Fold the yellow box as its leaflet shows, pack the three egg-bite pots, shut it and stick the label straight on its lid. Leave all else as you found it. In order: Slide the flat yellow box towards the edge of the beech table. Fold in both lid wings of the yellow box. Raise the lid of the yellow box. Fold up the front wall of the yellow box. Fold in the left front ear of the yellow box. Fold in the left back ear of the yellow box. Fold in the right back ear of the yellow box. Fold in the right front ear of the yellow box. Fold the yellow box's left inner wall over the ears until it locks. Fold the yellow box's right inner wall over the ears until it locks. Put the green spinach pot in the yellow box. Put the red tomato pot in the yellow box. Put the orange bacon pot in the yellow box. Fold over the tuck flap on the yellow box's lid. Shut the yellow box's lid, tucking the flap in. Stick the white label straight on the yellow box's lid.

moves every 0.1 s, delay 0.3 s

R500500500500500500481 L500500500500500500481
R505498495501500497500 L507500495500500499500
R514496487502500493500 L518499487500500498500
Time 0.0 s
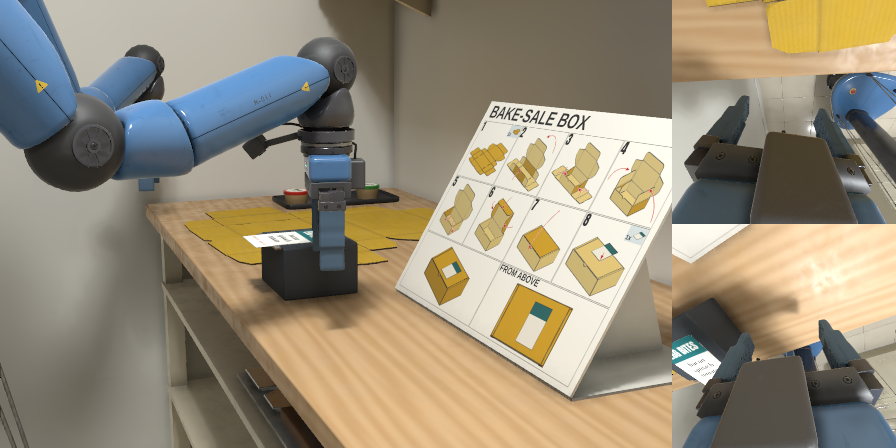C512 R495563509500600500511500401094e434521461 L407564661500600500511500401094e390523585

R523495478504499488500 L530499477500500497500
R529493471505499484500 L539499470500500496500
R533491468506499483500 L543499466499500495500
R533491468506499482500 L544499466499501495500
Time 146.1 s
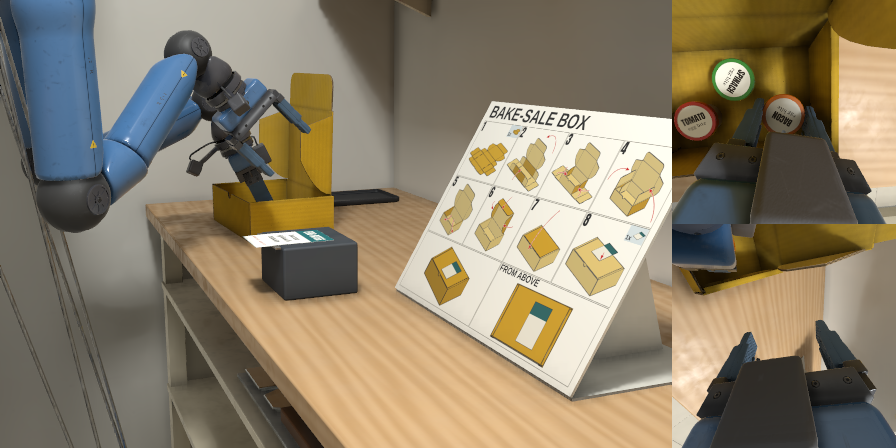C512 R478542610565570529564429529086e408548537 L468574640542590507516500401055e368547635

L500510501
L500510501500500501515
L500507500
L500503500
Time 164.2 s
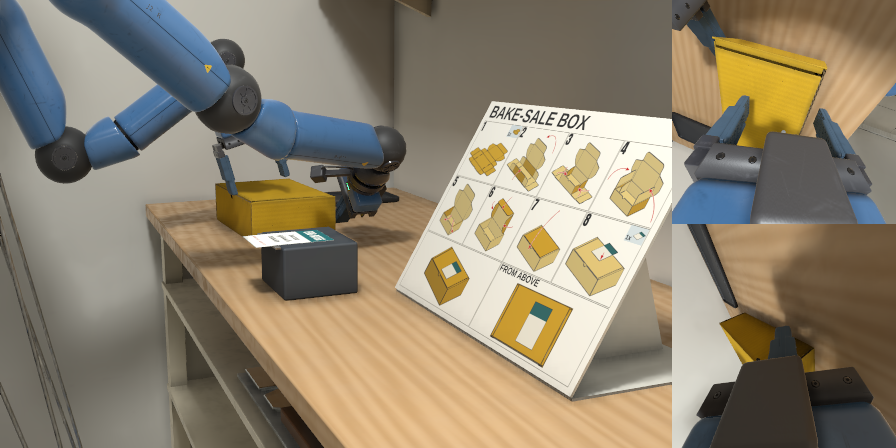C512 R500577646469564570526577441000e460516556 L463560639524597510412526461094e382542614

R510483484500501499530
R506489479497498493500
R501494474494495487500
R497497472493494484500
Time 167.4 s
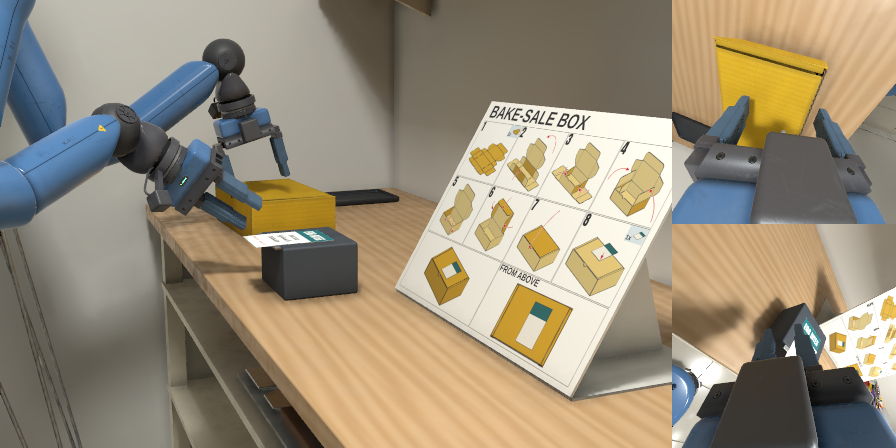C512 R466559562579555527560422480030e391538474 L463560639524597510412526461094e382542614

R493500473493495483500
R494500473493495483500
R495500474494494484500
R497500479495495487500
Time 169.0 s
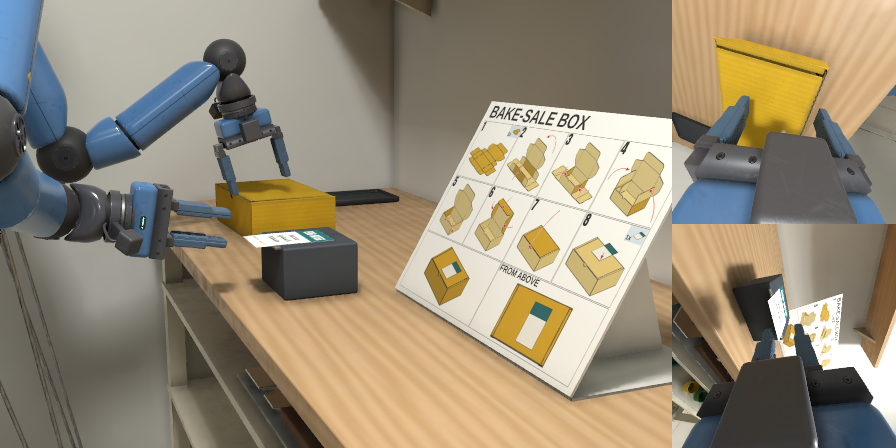C512 R461560539592518534517402506030e414518445 L463560639524597510412526461094e382542614

R513506506
R513506506
R513505506500499500497
R512503505
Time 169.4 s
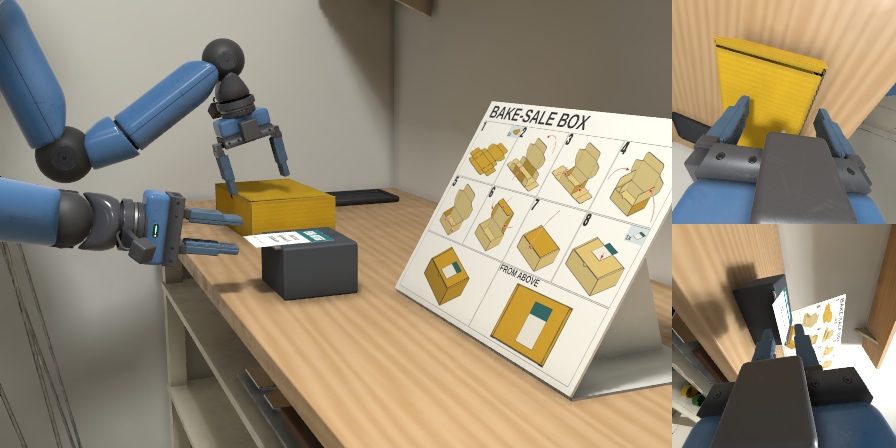C512 R465563541593517534516402506026e384521452 L463560639524597510412526461094e382542614

R509501503500500500500
R504500501
R501500500
hold
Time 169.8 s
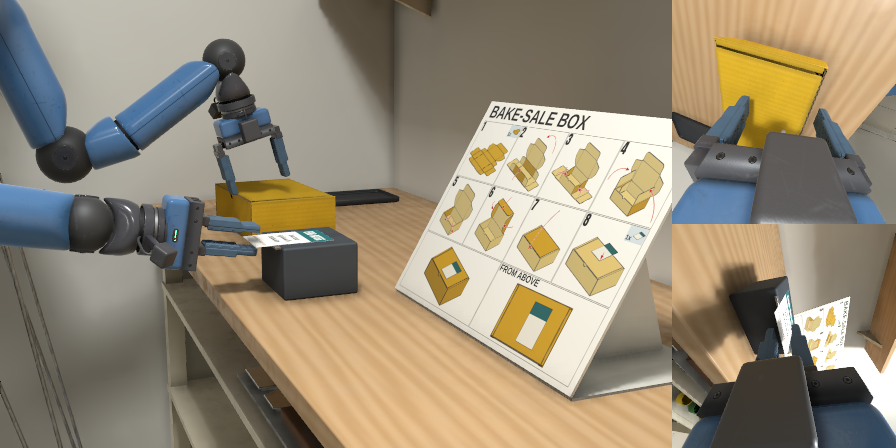C512 R470564543592517534516401506022e368525466 L463560639524597510412526461094e382542614

R500500500500500500489
hold
R500500501
hold
hold
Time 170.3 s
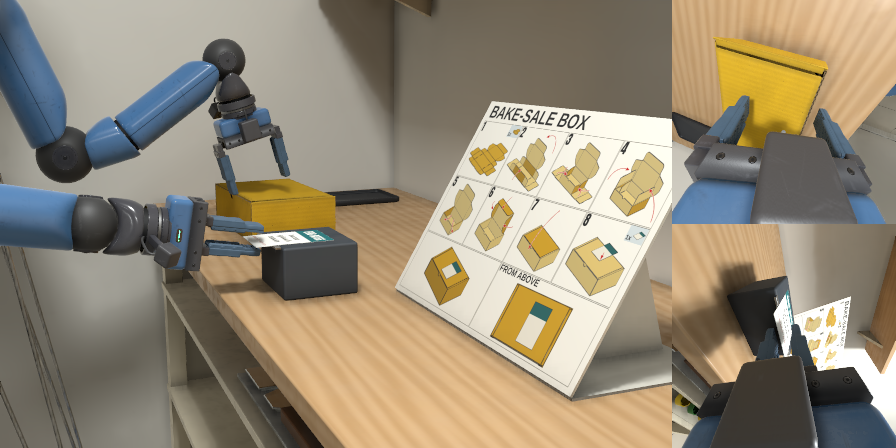C512 R471565544592517534516401506022e367526468 L463560639524597510412526461094e382542614

hold
R500499500500500500489
hold
hold
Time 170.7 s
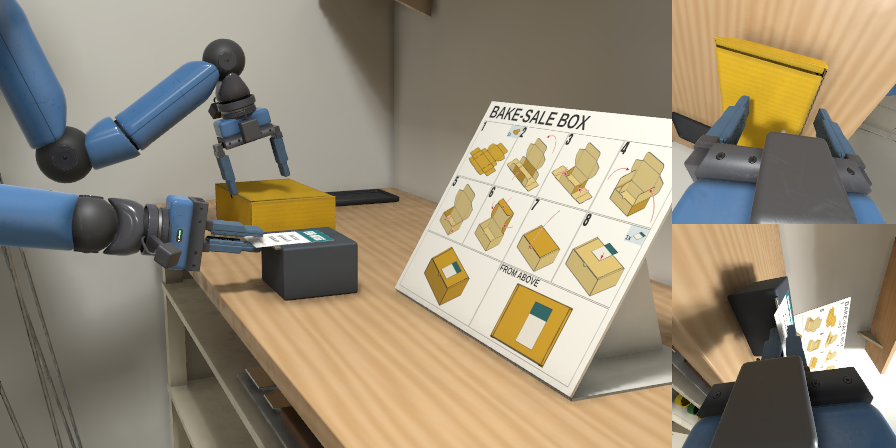C512 R471565544592517534516401506011e367526468 L463560639524597510412526461094e382542614

R500501500
hold
hold
hold
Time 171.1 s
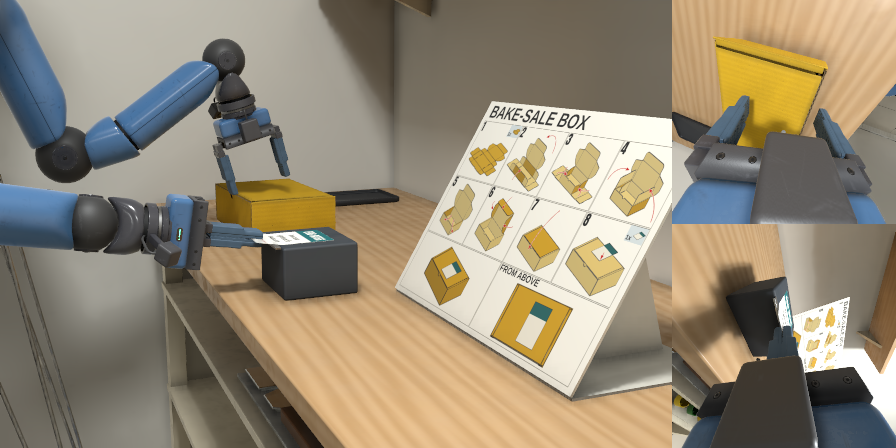C512 R471564544592517534516401506000e367526468 L463560639524597510412526461094e382542614

hold
R499497499 L510493506
R497492498 L521486512
R494487498 L525482515
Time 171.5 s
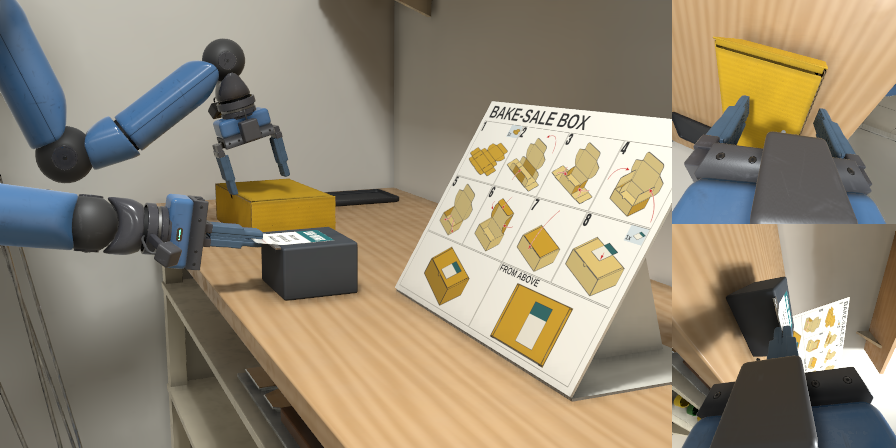C512 R471564544592517534516401506000e367526468 L463560639524597510412526461094e382542614

R493483497 L523483514
R492477496 L514489509
R492474499
R499476513
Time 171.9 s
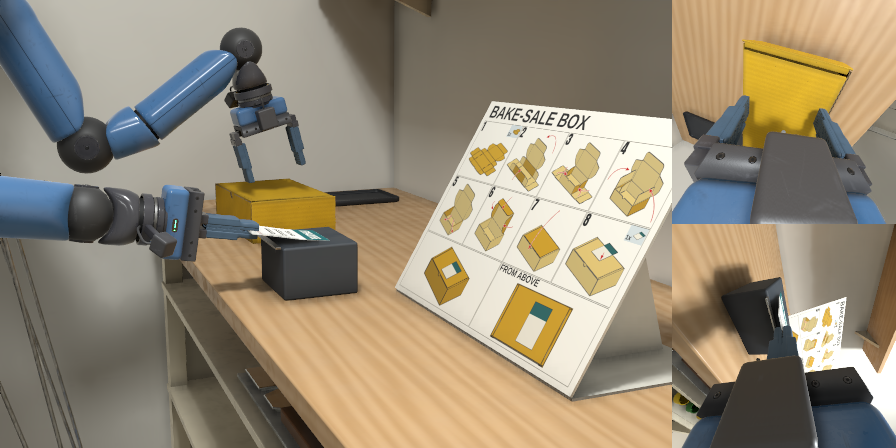C512 R469560543592517534516402506000e368524465 L471554644524597510412526461094e390538617

R508481527
R512483534
R512484533
R507490520
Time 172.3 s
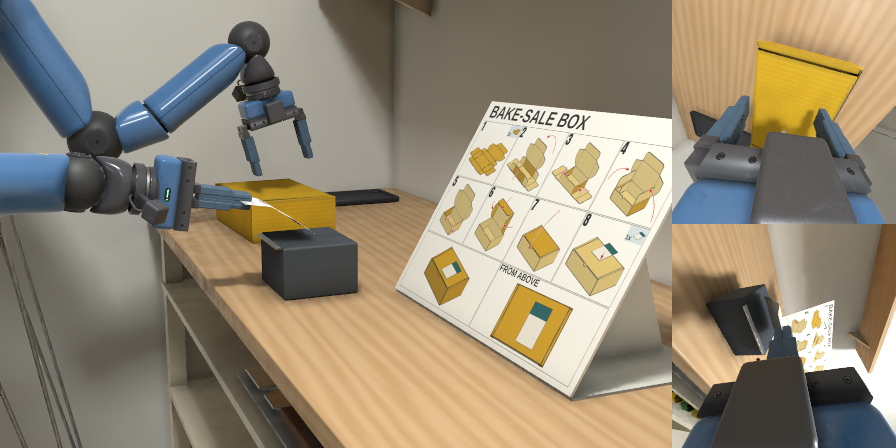C512 R468550546592517534516402506000e375522457 L473552645524597510412526461094e394536619

R502496506
hold
hold
hold
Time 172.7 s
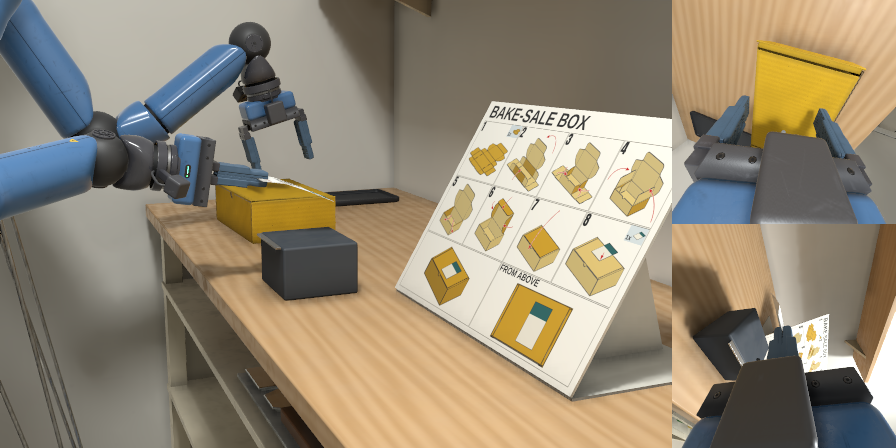C512 R472545557592518534516402506000e384531464 L474553646524597510412526461094e394536619

hold
hold
hold
L500500500
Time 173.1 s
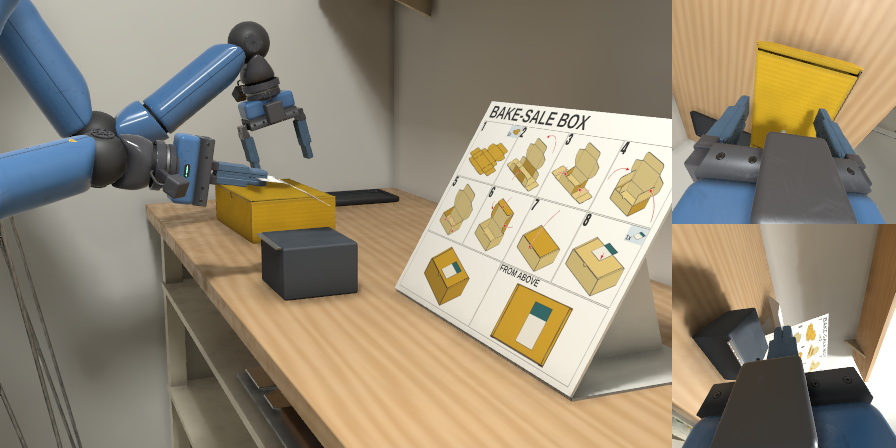C512 R472545557592517534516401506000e384531465 L474552645524597510412526461094e394536619

hold
hold
hold
B499503503
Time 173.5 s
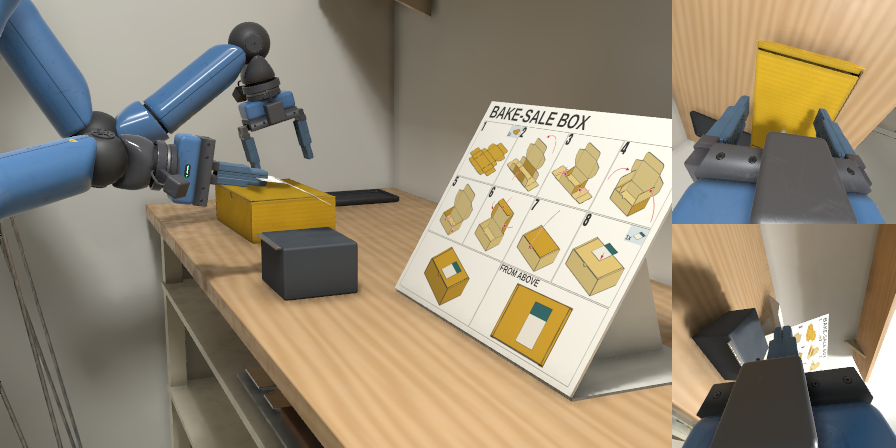C512 R472545557592517534516401506000e384531465 L474552646524597510412526461094e394536619

B497512511
B494524522
B491534531
R495498505 B489541537
B488542538
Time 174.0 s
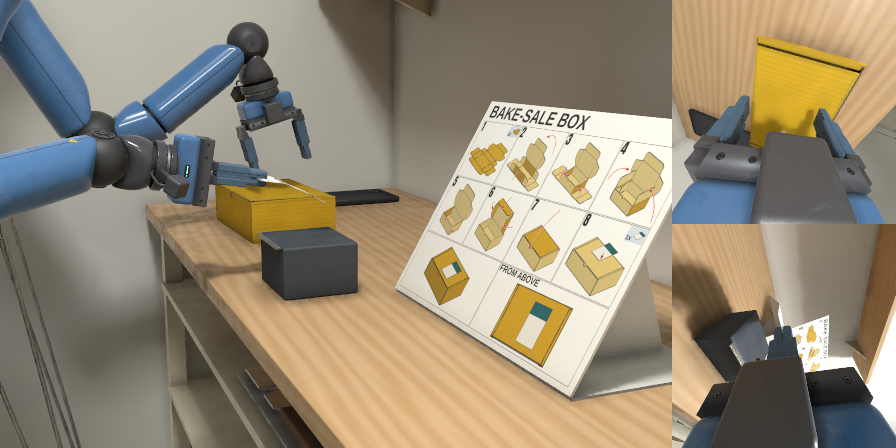C512 R471545559592517536516402506000e384531466 L472552648523597511412526460094e392536620

B489538535
B492530527
B495518517
B498506507
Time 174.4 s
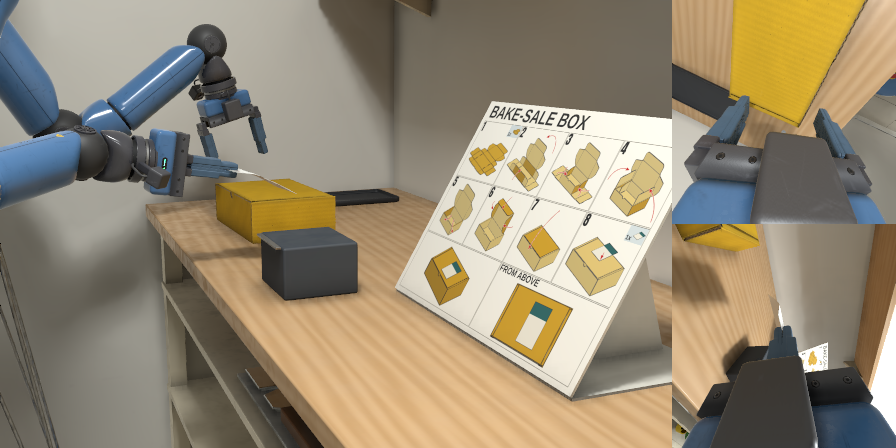C512 R456545584588517545515402508000e380531481 L447553672523597512417526450094e371536635

hold
hold
hold
hold
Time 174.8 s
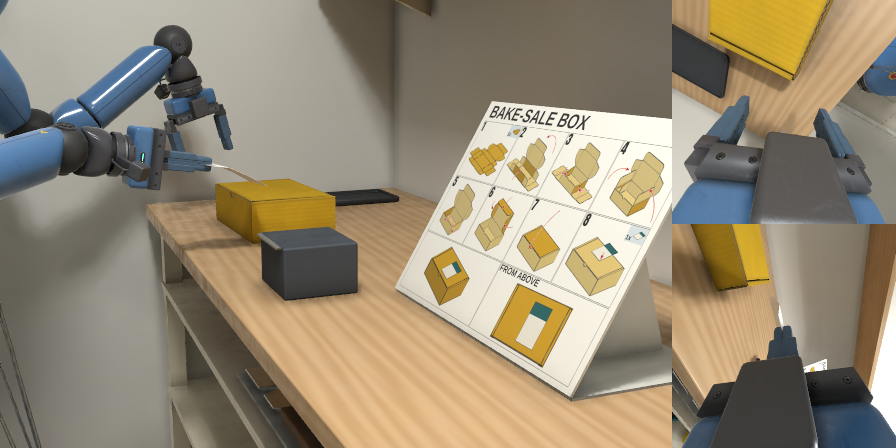C512 R446544596585517550515401509000e377531489 L432552683522597513420526446094e359536642

hold
hold
hold
hold
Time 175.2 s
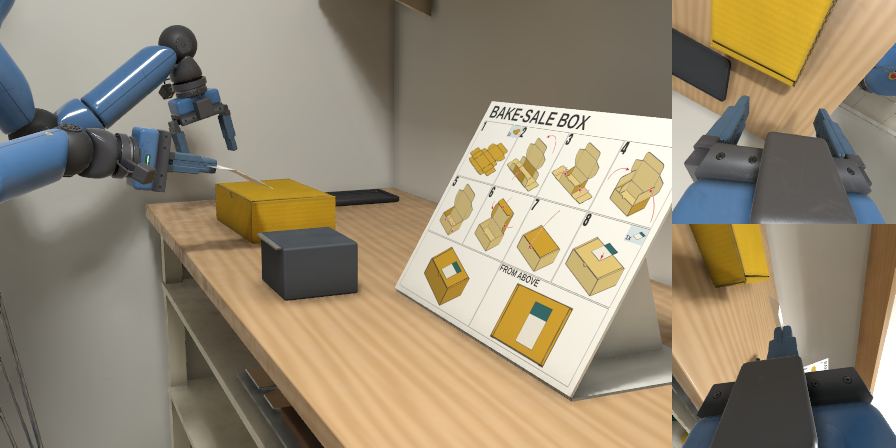C512 R448545595585517550515402509000e377531488 L434552682522597514420526446094e360536642

hold
R503501512500501500500 L503499500498496499460
R505503526500502500500 L507499501495492498460
R508505538500502500500 L511499502492488498460
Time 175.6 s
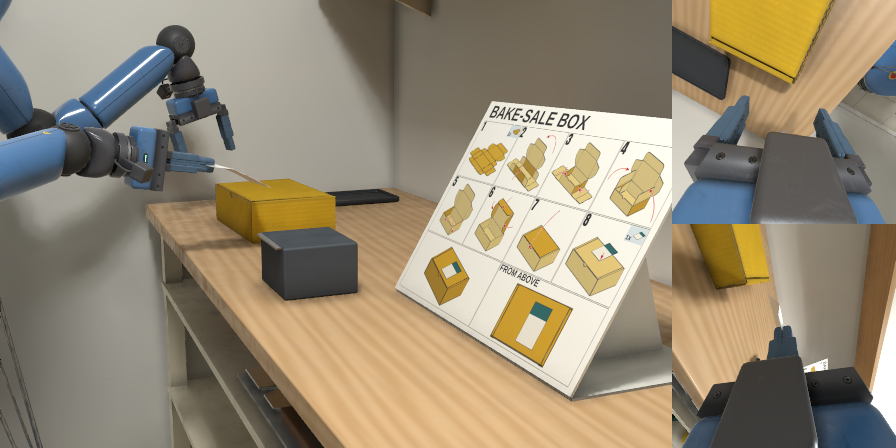C512 R447545595585517550515402509000e377531488 L433552682522597514420526446094e360536642

R510506546500502500500 L513499501491485498500
R511506548500503500500 L514498501491484498500
R511506547500503500500 L514498500491485497460
R510505547500503501500 L514498500491485497460
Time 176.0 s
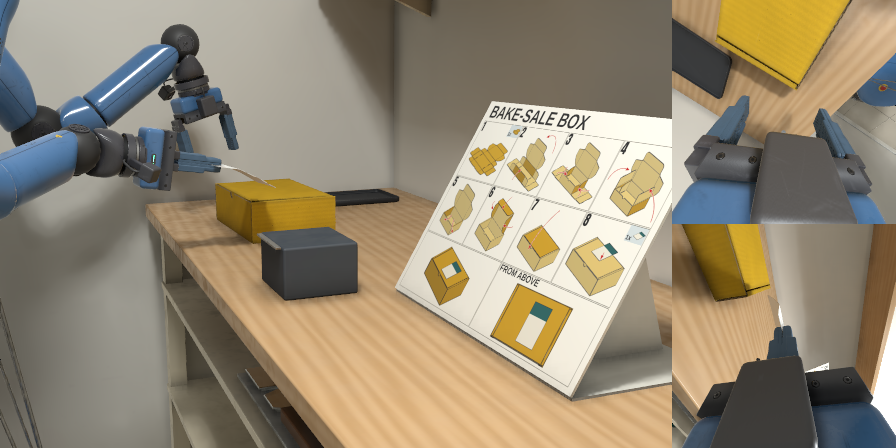C512 R450546605586517548515401508000e381538499 L436552682522597510427523435094e362534644

R509505547500503501500 L513498500491485497460
R510506547499503500500 L513498501491485497460
R510506546499503500500 L514498501490484497460
R508504538 L514498500490484497460
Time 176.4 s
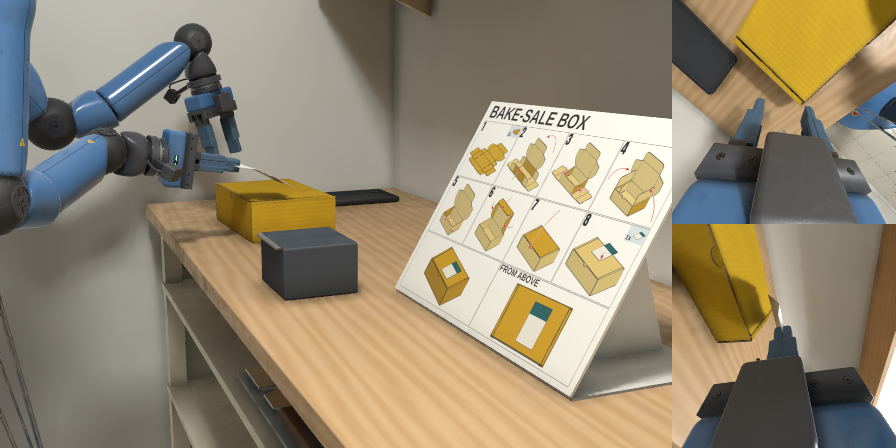C512 R455549626588517544515401507000e387546522 L443552683524597502446515417054e366531647

R506503526500501500500 L514498500491485497500
R503501512 L514498500491485497460
L513497499491484497466
L513497500491484497500
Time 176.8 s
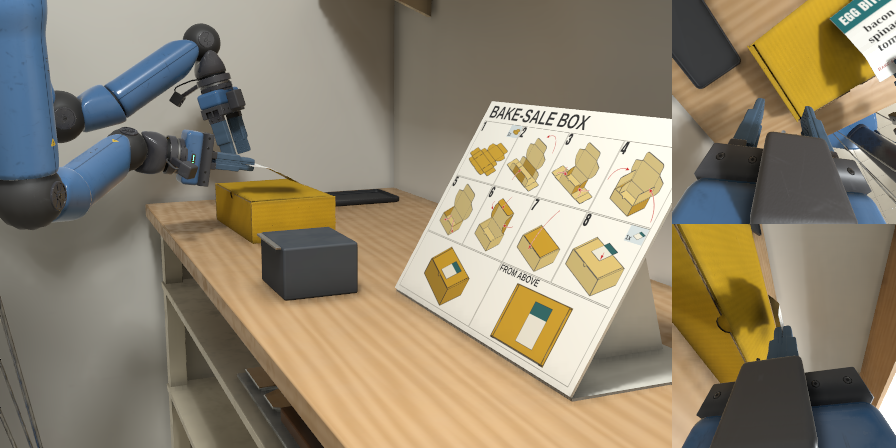C512 R459551645590517540516402507000e391547544 L449551683529596494468503405049e369528650

L513498500491485498500
R500500500 L514498501491485497500
L514498501491485497500
L514498501491485497500
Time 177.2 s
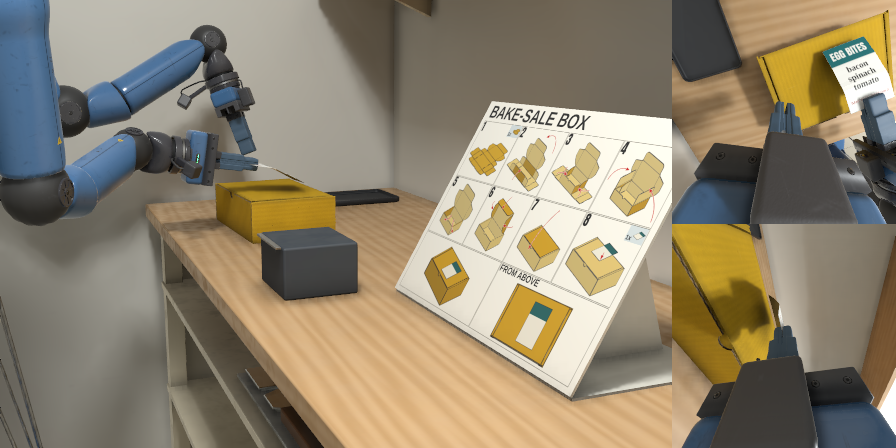C512 R460551649590517539516401507000e392547547 L455550683535593488491491401000e371526652

L513498500491485497500
L510499500493487498500
L508498500495491498500
L504499500497496499500
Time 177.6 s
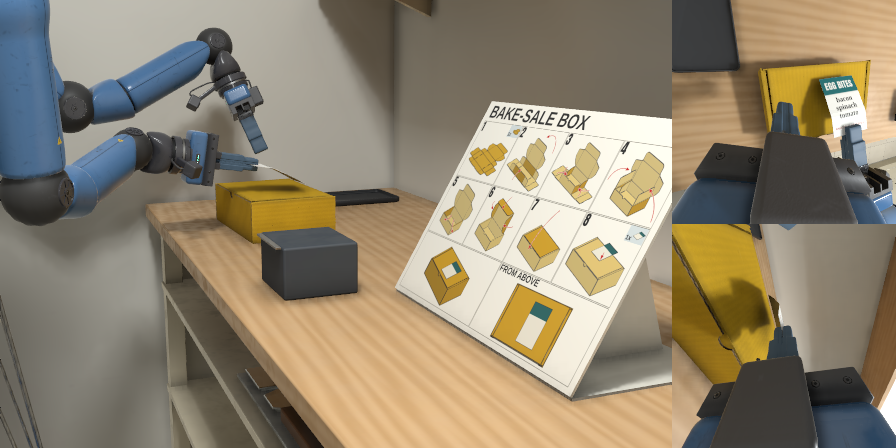C512 R460552649590517540516401507000e392547547 L461549683541590484513477404000e373524653

L501500500
hold
hold
hold
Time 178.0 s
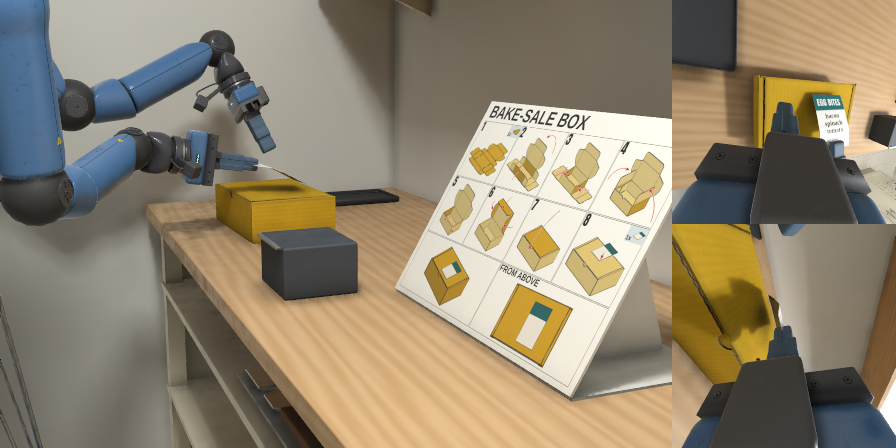C512 R460552649590517540516401507000e392547547 L464549683546587483526468409000e373523653

hold
L499499500
hold
L499499500
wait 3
R500506501500501501500 L506502491500500501500
R500513502 L514505481499500502500
R500517501501501500500 L521507473498500504500
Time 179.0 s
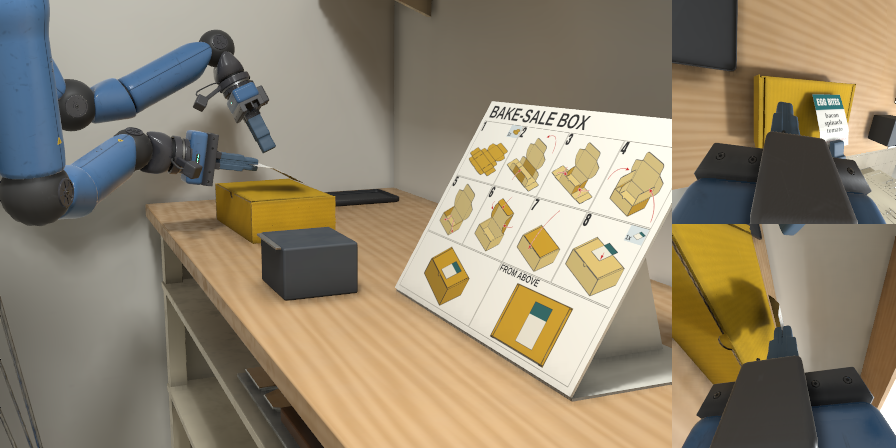C512 R460552649590517540516401507000e392547547 L464549683546587483526468409000e373523654

R500520500 L525508468498500505500
R500517499 L526508466498500505500
R500511499 L525509466498499504500
R500506500 L522513466498500503500
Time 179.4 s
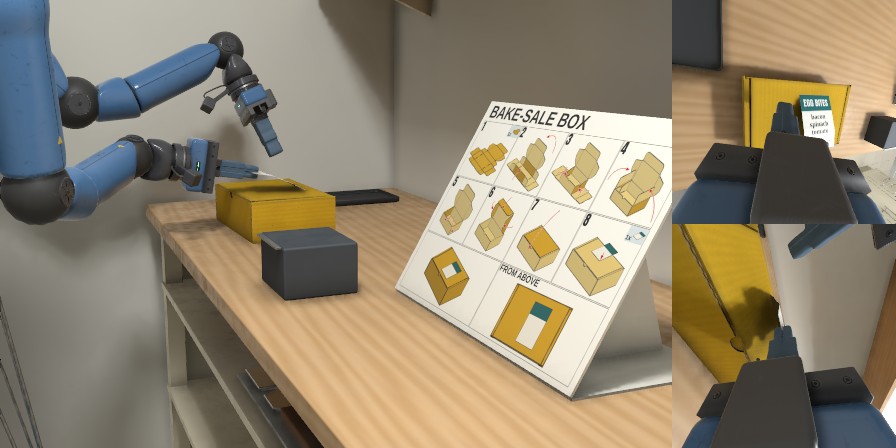C512 R460556649591518538516402507000e392547548 L469551676543588481527468409000e377521651

L518517469499500502500
L510517482
L503514494
L499513500
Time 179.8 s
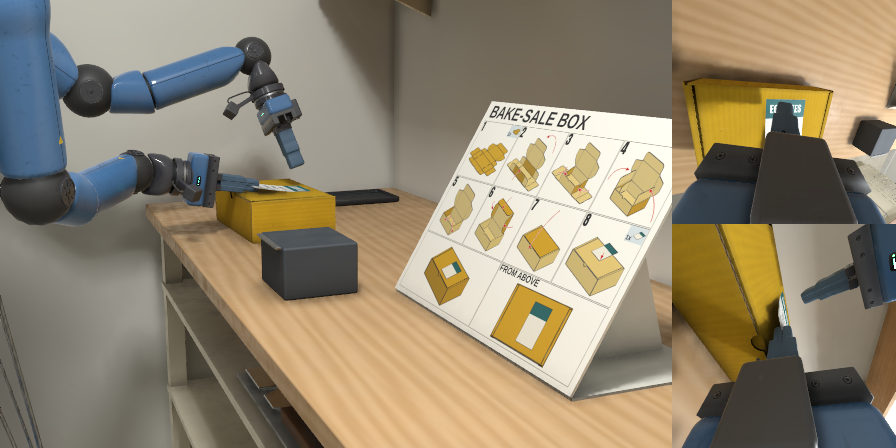C512 R461562649591517538516402506000e392547548 L481557659536591478529467410000e386515644

L499512501
L500507501
hold
hold
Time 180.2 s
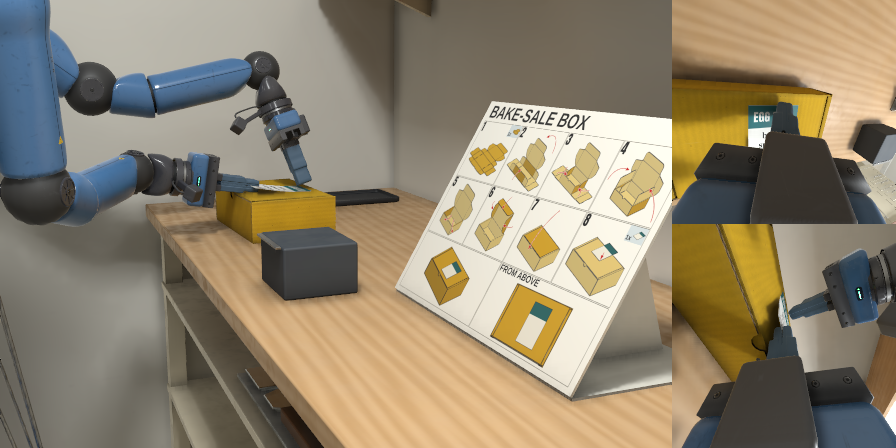C512 R461562649591517538516402506000e392547548 L483563656536591479530467410000e386515643

R498497499500500500512
R497495499
R491495496
R484496493
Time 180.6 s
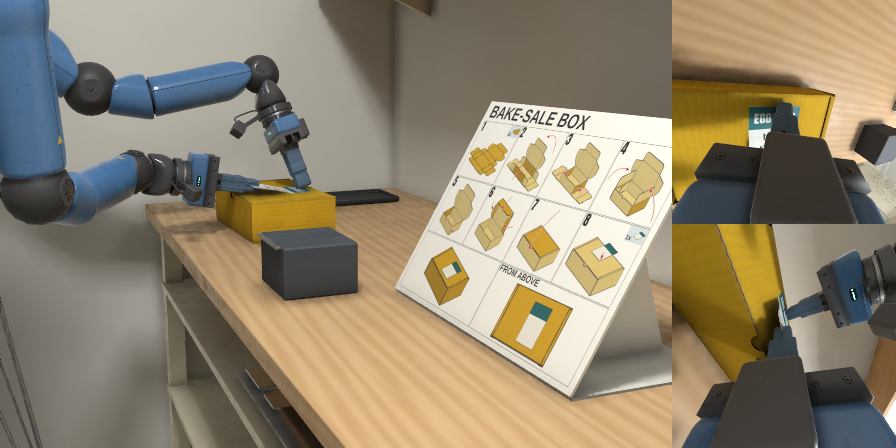C512 R461562649591517538516402506000e392547548 L483564656536591478530467410000e386515643

R478495487
R477493482 L500504500
R482491474 L495495497
R489490468500500500500 L489488494
